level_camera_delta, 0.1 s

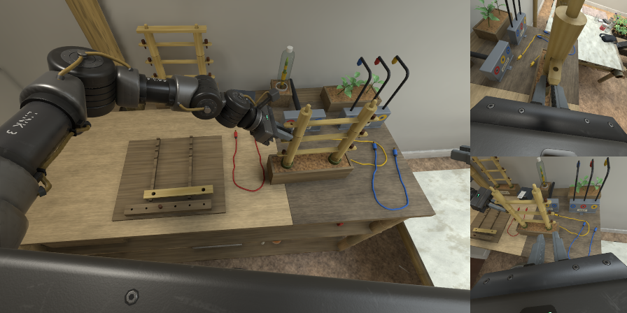R 481 398 265, -32 62 72, 91 0 41, 17. L 157 540 429, 80 59 8, 10 1 -100, 12. Base. Head 5 57. Camera 796, 0 84 54, 100 0 0

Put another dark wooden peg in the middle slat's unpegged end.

R500500501 L499517499500500501488 B500500500
